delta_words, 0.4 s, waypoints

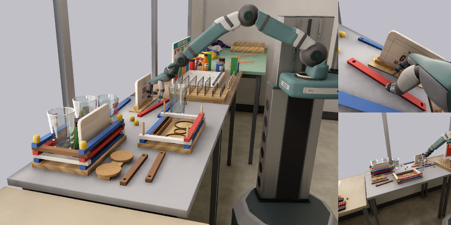R -68 463 1575, -11 97 -21, -90 0 45, 18, tips 15 24 124, 15 70 126, 6 44 74. Base. Camera 1312, 0 32 95, 100 -1 0

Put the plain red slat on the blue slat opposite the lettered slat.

R down 32 tipaway 0 close 5t500505500i500494500m500500500 B500500500
